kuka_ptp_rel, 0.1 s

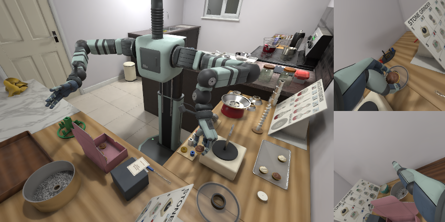R joints 91 60 74 115 -8 15 -3, 564 -85 317, 22 97 -11, 97 -23 -11, 24, tips 47 87 62, 22 119 83, 4 128 86, -15 121 82. L joints 111 90 74 127 84 39 16, 416 460 199, 33 -11 -94, -39 -92 -3, 17, tips 13 -18 104, 12 -59 106, 6 -36 57, -8 -34 52. Torso joints 776. Base. Camera 810 564 651, -68 -44 -58, -55 83 2

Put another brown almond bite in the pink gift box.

R: PTP_REL {A1 -0.32, A2 -0.10, A3 -0.12, A4 -0.17, A5 -0.37, A6 -0.07, A7 -0.27}
R: GRIP(24.0)
L: PTP_REL {A1 1.43, A2 -1.40, A3 -2.46, A4 0.06, A5 0.13, A6 0.49, A7 1.49}
L: GRIP(2.5)
SET_torso({t1 2.1})
